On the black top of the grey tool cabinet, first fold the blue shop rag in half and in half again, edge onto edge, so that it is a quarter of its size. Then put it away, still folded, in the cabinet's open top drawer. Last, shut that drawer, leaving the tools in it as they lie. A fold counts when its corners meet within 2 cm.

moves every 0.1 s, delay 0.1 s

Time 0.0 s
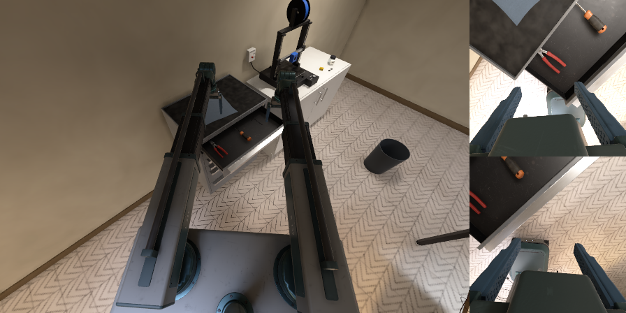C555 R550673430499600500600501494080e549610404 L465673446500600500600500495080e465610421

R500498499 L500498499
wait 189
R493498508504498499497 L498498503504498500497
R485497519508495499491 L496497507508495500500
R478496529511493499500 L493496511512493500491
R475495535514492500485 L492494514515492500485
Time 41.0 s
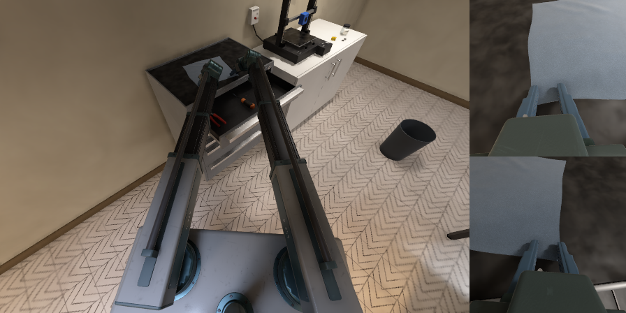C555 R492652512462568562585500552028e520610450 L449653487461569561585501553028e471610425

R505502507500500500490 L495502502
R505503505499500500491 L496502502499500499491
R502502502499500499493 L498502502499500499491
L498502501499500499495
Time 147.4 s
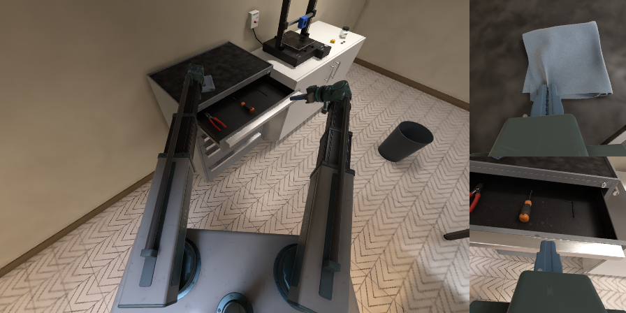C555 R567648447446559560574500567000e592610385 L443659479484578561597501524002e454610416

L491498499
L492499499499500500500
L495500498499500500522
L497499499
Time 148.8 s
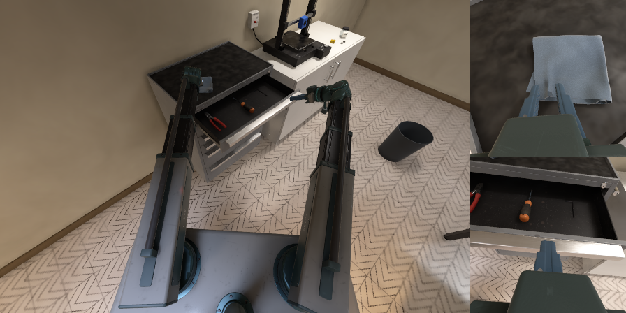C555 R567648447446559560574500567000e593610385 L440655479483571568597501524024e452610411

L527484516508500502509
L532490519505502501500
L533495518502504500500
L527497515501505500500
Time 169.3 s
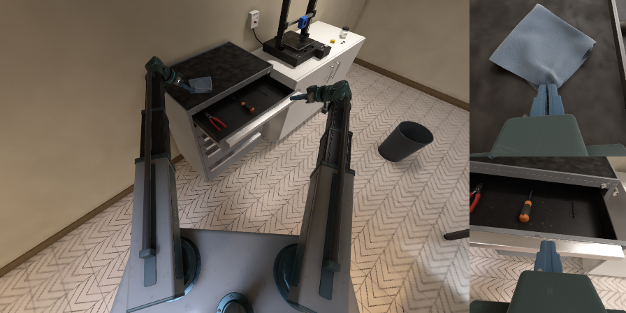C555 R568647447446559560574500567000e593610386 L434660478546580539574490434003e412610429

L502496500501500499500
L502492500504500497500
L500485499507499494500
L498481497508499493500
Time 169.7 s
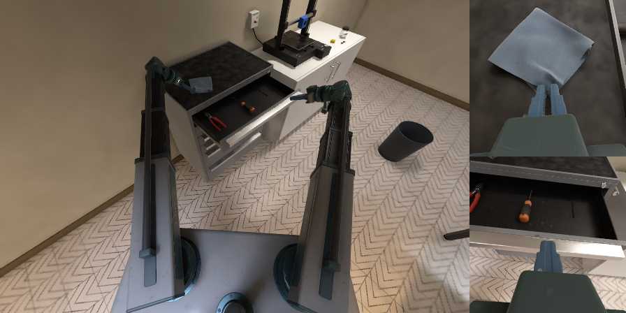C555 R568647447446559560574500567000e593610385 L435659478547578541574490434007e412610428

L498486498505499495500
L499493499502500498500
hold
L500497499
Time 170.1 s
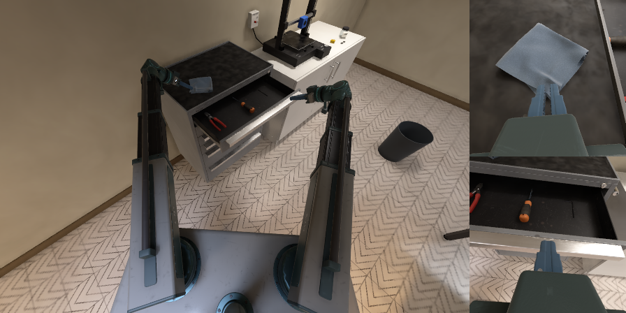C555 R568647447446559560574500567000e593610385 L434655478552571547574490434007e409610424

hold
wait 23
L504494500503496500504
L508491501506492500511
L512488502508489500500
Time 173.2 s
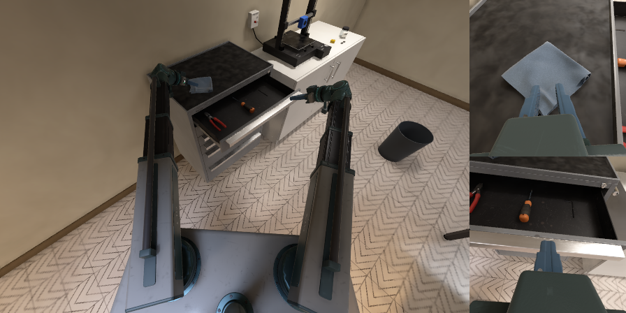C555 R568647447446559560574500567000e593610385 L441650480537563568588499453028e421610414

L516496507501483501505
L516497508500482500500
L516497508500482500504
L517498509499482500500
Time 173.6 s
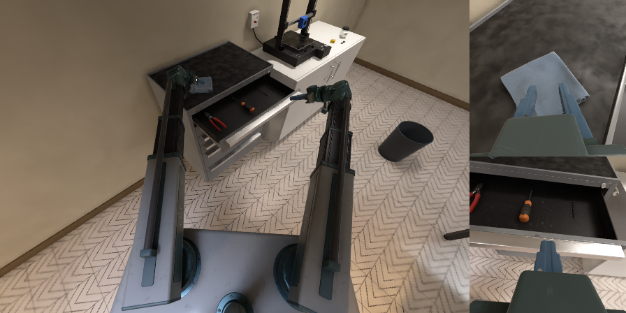C555 R568647447446559560574500567000e593610385 L448649484516562577598500480037e442610411

L518499510499482500503
L518500511498482500500
L518501512498483500500
L515502510497486500500
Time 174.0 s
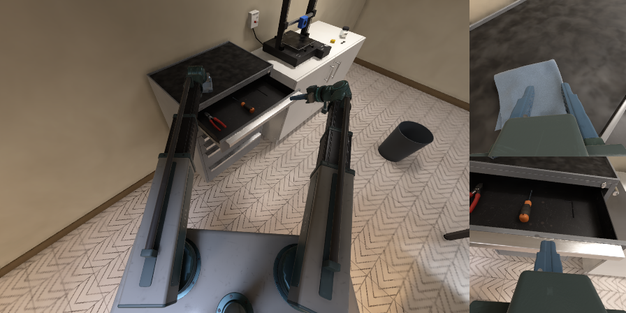C555 R567647447446559560574500567000e593610385 L455650488498563577600500502040e455610414

L511501508498489500500
L505499503
L502498500499498500503
hold
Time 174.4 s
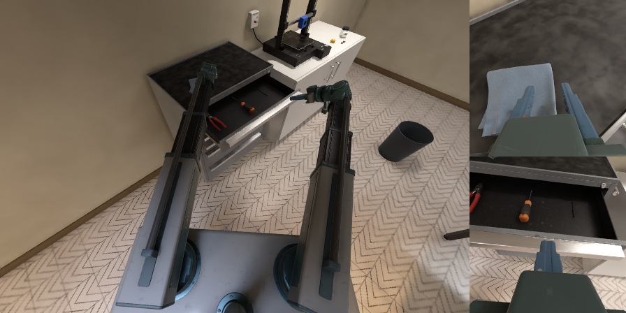C555 R567647447446559560574500567000e593610385 L459651492488565575599500515040e466610419

hold
hold
L499497499500500500503
hold
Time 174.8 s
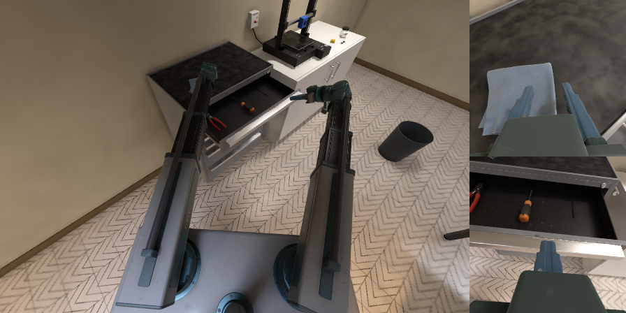C555 R568647447446559560574500567000e593610385 L459651492488565575599501515043e466610419

hold
hold
L500498499
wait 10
L498505501495500501500
L497512502490500502500
L498515502488500503500
L499514500488500503500
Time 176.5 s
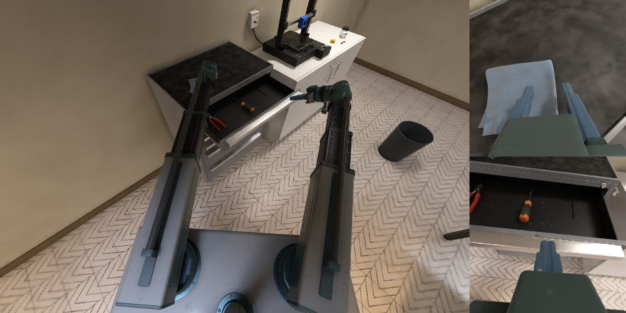C555 R567647447446559560574500567000e593610385 L459655492487571569599504515043e466610425

L500511498489499501500
L500508497492499500464
L497503497
L494499498498500499500
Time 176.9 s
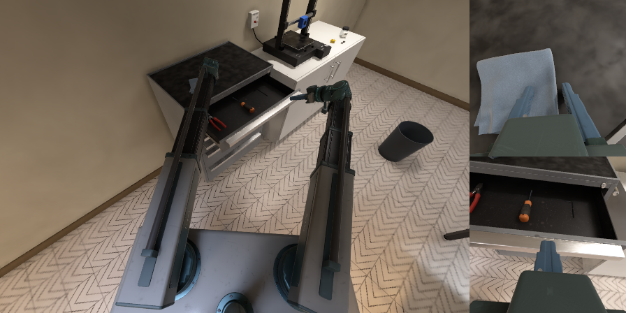C555 R567647447446559560574500567000e593610385 L459660492485579559599508515043e467610430

L492498498
L493498498500500498500
L495498499
L494498499
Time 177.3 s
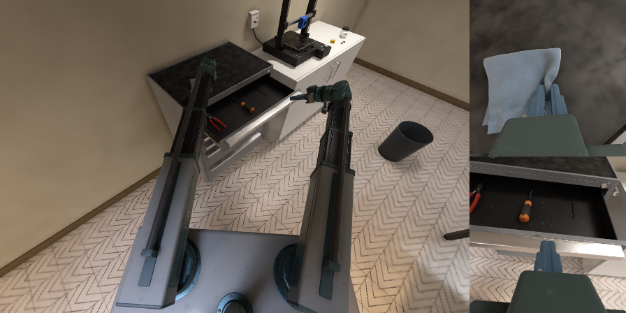C555 R567647447446559560574500567000e592610386 L456660492486580559599506515008e463610430

hold
L498498499500500500497
hold
L499498500
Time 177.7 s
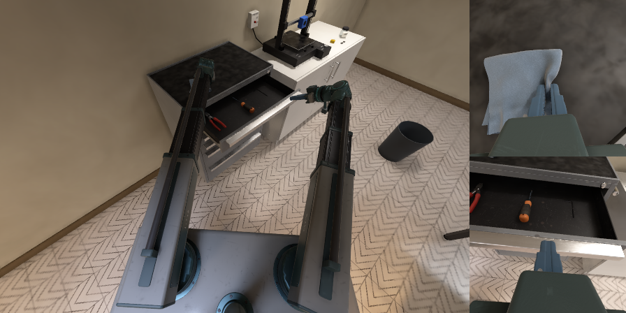C555 R567647447446559560574500567000e593610386 L455660491486580559599506515008e463610429

hold
hold
hold
L498494499503500500500
L498491499505500501500
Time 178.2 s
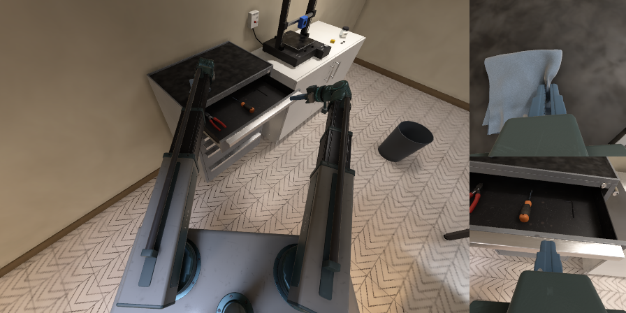C555 R567647447446559560574500567000e592610385 L455660491486579559599506515006e463610429

L498492499
L500495500502500500490
hold
L500497499
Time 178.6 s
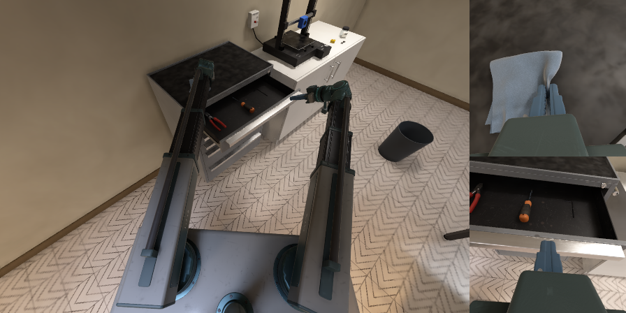C555 R567647447446559560574500567000e593610385 L454658491486576563599506515005e463610427

hold
hold
hold
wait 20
L499496499500500505500
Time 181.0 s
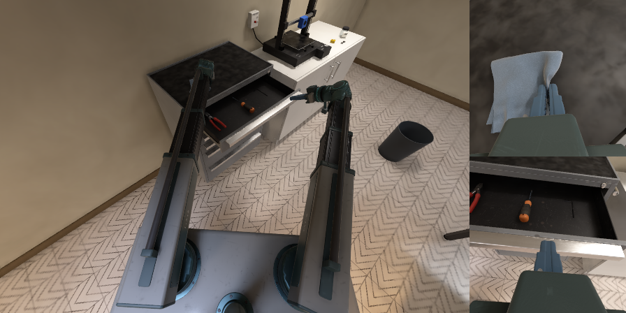C555 R568647447446559560574500567000e593610385 L454658491486576563599506515004e463610426

L499494499499500510500
L499492499499500514500
L498489499499500517500
L496487499498500519500
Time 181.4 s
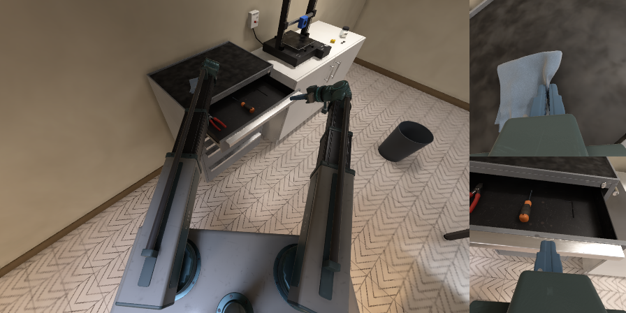C555 R567647447446559560574500567000e593610385 L454657491474574563597521515004e467610427

L496486499498500520500
L494484500497500520500
L494483499497500519500
L491481499497500519500
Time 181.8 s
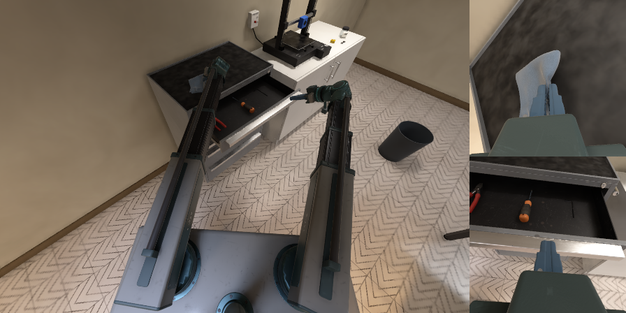C555 R567647447446559560574500567000e593610385 L452652491454565560586549513004e477610428

L489479498497500519500
L486477498497500519500
L484475497497500519500
L482473496498500519500
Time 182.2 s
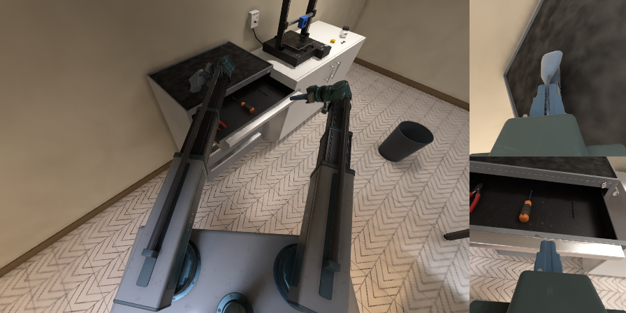C555 R567647447446559560574500567000e592610385 L447644491437553557570571510004e482610430

L483472496498500519500
L483470497497499519500
L486470497497500519500
L495472495498504517500
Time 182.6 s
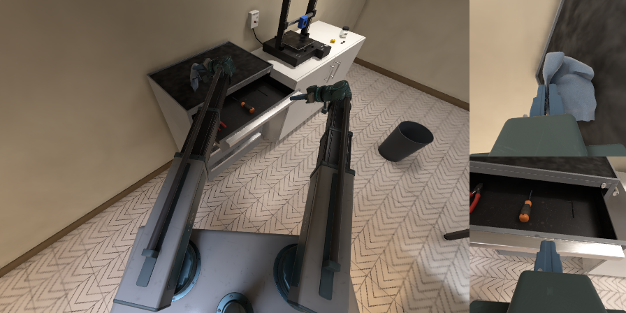C555 R567647447446559560574500567000e593610385 L440633490425536555547588507004e483610430

L506475491499509514500
L519482486500514509500
L527488483500517505500
L531493481500519502500
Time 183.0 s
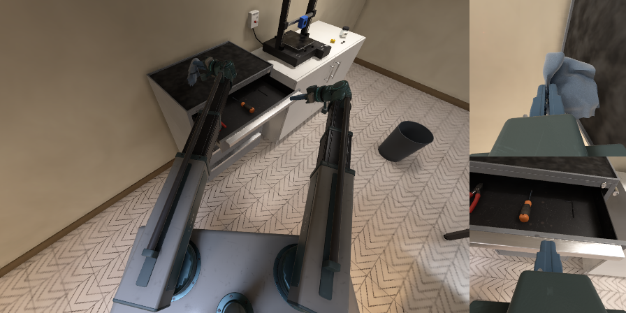C555 R567647447446559560574500567000e593610385 L446625485431523569531595499004e485610417

L532495481500519501500
L534496480500520501500
L535497480500520500500
L535498480500520500500
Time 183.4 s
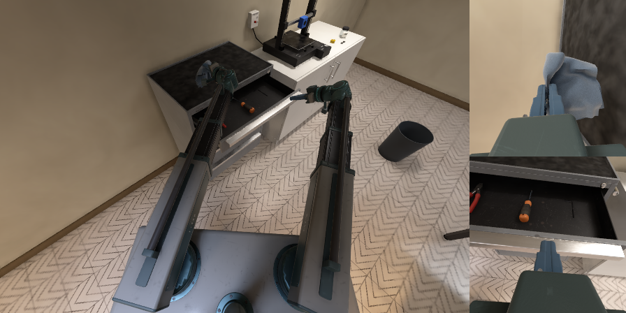C555 R567647447446559560574500567000e593610385 L459624478450522584528596492004e486610403

L534498481500519500500
L534499480499519499500
L535500479499520499500
L537501478498520498500
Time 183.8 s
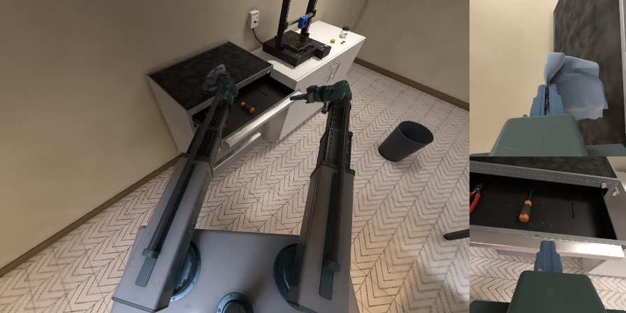C555 R567647447446559560574500567000e593610385 L476624469479522595525595483004e484610384

L537503479498518497500
L531505482497514496500
L522507486496509496500
L512505492497505498500
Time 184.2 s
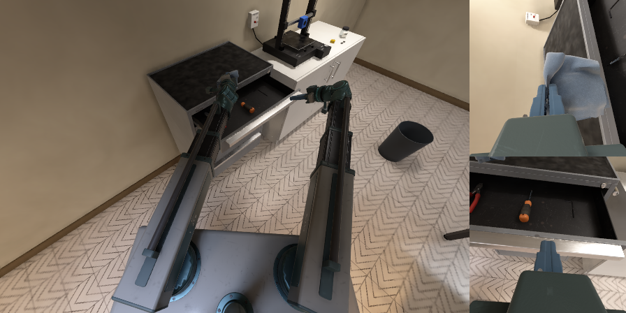C555 R567647447446559560574500567000e592610385 L488626462498525597525594476004e484610378

hold
hold
L499499499499500500500
hold
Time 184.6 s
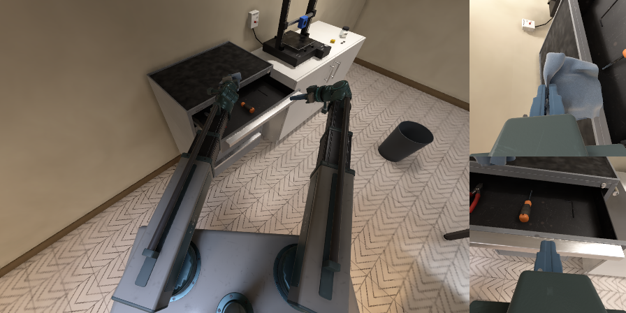C555 R567647447446559560574500567000e593610385 L490628461501527596525593473004e484610376

hold
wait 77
R499500499 L500500499
R499505499e500506501 L500505499e500506501
R500513499e500514501 L500513499e500514501
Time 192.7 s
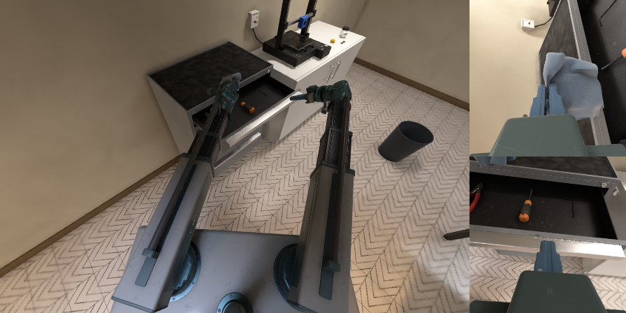C555 R567648447446559560574500567000e592610385 L490628461501528596525593473004e484610376

R500521499e500520502 L499521499e500520501
R500526499e499523503 L499526499e500523502
R499527499e498523503 L499527499e500523502
R499525499e499522502 L500525499e500522501
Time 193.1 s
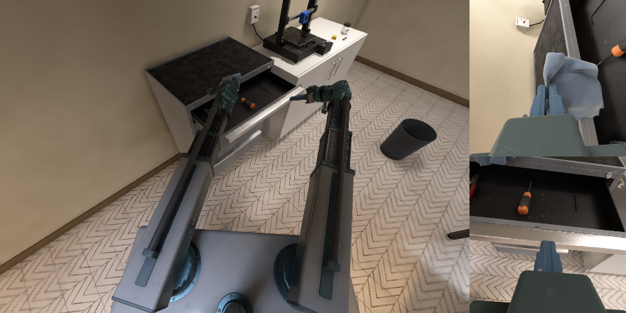C555 R568648447446560559574500567000e592609386 L490629461501529596525593472004e484609376

R499525499e499522502 L500524499e500522501
R500524499e500522501 L500523499e500522501
R500523499e500522501 L499523499e500522501
R500522499e500523501 L499522499e500523500
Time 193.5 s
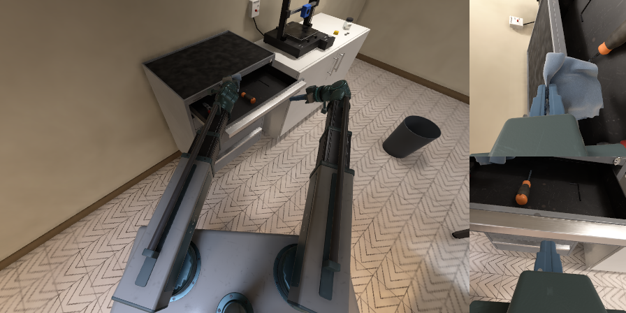C555 R567648447447560559574500567000e592609386 L490629461501529596525592471004e484609377

R499518499e501523499 L500518499e500523500
R500511499e501515499 L500511499e500515499
R500503499
hold
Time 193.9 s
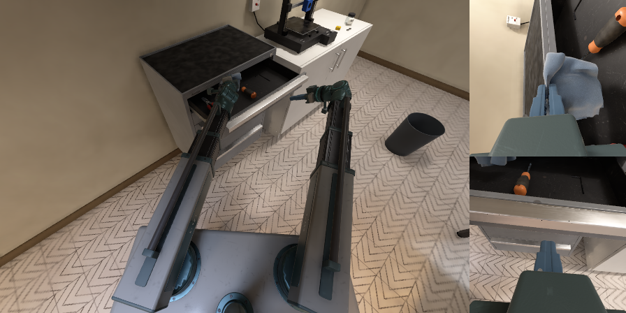C555 R568648447446559560574500567000e592610385 L490628461501528596525593473004e484610376

hold
hold
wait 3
L500502499498496498500
L501507498496493496500
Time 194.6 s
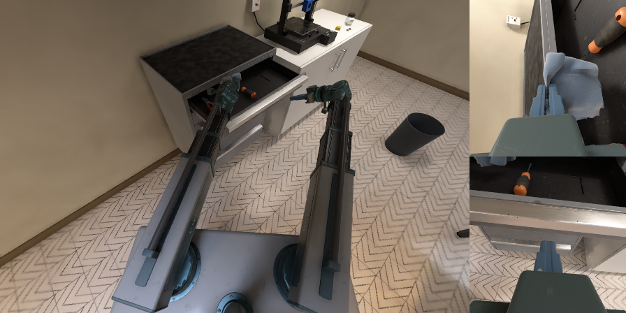C555 R568648447446559560574500567000e593610386 L490629461500529596527592472004e485610377

L504514494493493493500
L507520490490495489500
L512522485488499486500
L514521483488502486500
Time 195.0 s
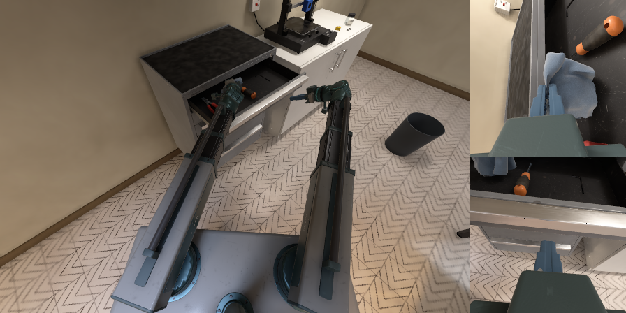C555 R567648447446559560574500567000e592610386 L493635459497539592540585465004e488610377

L513519483488505486500
L512518485488506486500
L510516488488506486500
L509515489488506486500
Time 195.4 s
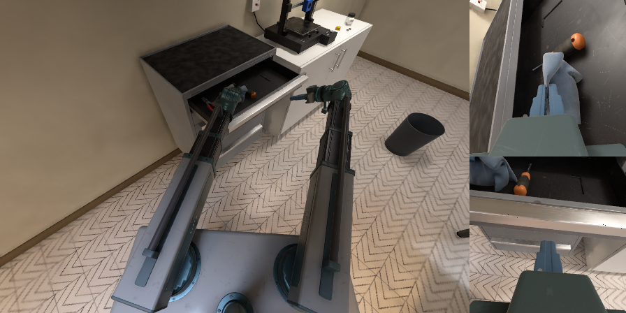C555 R567648447446559560574500567000e592610386 L498643452512553584553568450004e486610375

L508514490487505486500
L508513490487504486500
L507511491486503487500
L507510491486503487500
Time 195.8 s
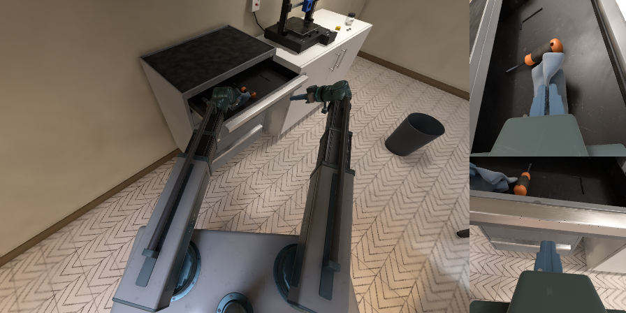C555 R567648447446559560574500567000e593610386 L502650448531564571562543434003e479610379

L506510492485502488500
L505510493484501489500
L505510494483500490500
L504508495484499491500
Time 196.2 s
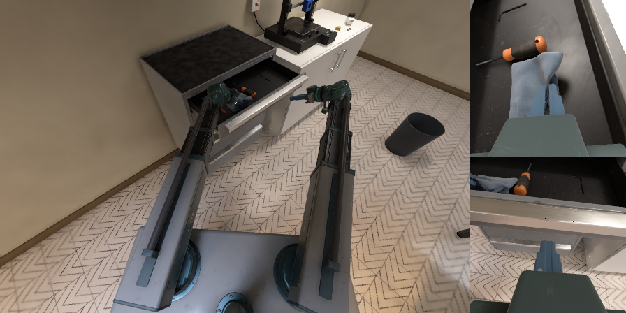C555 R567648447446559560574500567000e592610386 L505655445542570557565520427003e475610383

L503506495487499493500
L502503496490499495500
hold
L500499499
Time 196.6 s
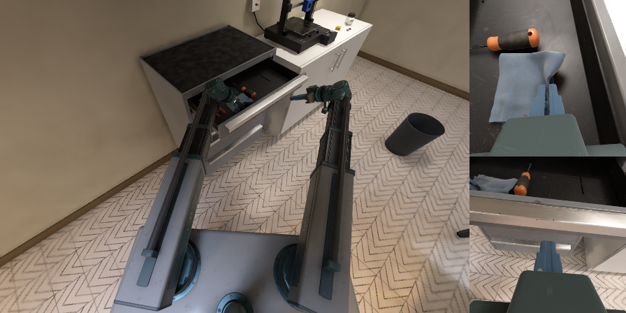C555 R567648447446559560574500567000e592610386 L506657444548575545568501426003e473610390

hold
hold
hold
hold
L499498499
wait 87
L501498497
L503497494500500499500
L505497493
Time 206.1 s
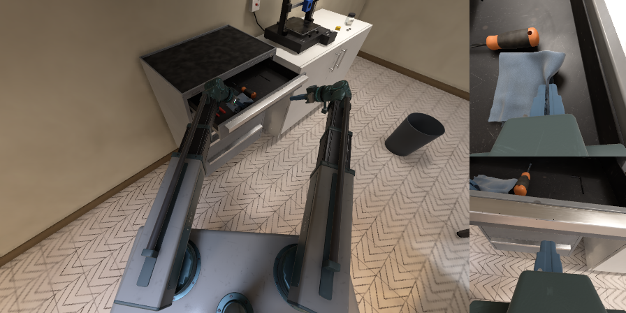C555 R567648447446559560574500567000e593610385 L506657443548575545568501426003e473610390

L505497494
L503498496
hold
hold
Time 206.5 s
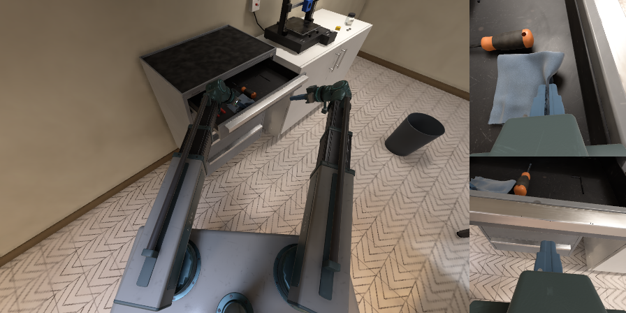C555 R567648447446559560574500567000e592610386 L508657441549575545568500426003e474610388

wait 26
L500498499500500500521
hold
hold
hold
hold
hold
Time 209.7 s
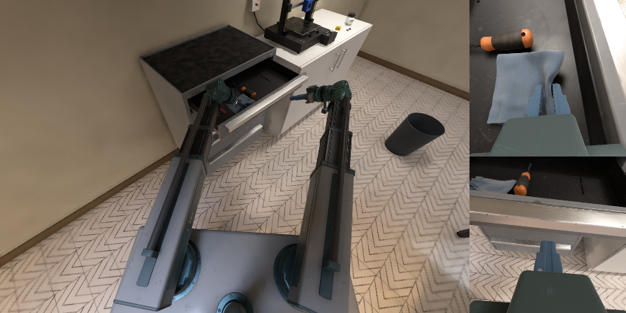C555 R567648447446559560574500567000e592610386 L508657441549575545568501426021e474610388

hold
L499494498502500498500
L499489497504500495500
L499483497506500493500
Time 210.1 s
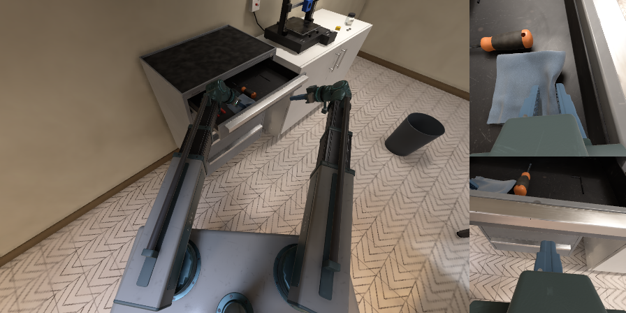C555 R567648447446559560574500567000e592610385 L508657441550574546568500426024e474610387

L498479499508500491500
L492479503508500491500
L485482509506500493500
L484487511504500495500
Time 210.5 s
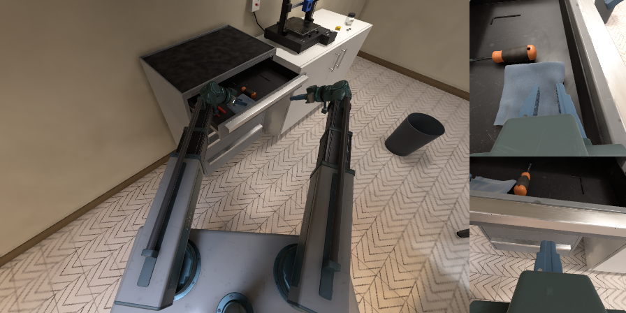C555 R567648447446559560574500567000e592610386 L507650441558562553568500426024e468610383

L486491509503500497500
L492494505
hold
hold
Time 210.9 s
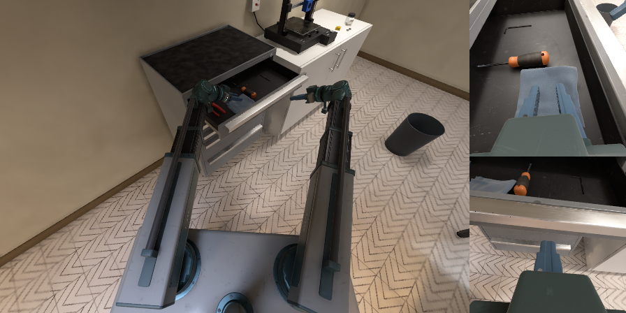C555 R568648447446559560574500567000e593610386 L501646445561557555567500426024e462610385

hold
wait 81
R500497499 L499497499
R500493499e500495501 L499493499e500495500
R499488499e500489501 L500487499e500489500
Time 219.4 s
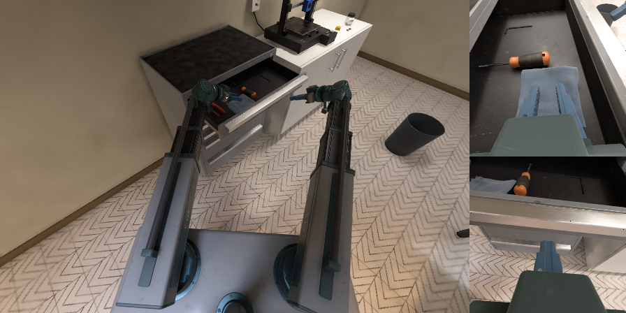C555 R568648447446559560574500567000e593610385 L501646445561557556568500426024e462610385

R499486499e500488501 L500486499e501488500
Re500493501 L500491499e500493500
Le500498500
R500499500
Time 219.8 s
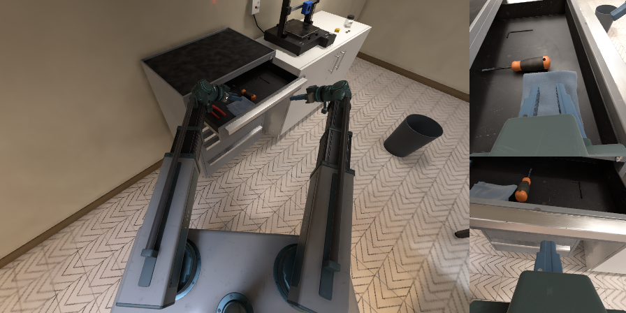C555 R567647447446559560574500567000e592610386 L501646445561557555568500426024e462610385

hold
hold
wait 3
L495505496496500502511
L491513494492500505530
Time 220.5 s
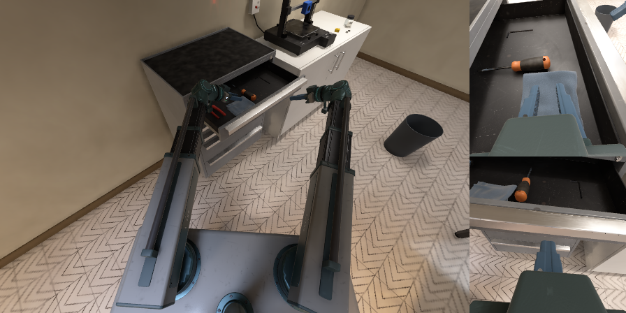C555 R567647447446559560574500567000e593610386 L501646445560557555568500426024e462610385

L488520491489501508500
L486523490487501509540
L487520491488500509500
L490514493491500507500
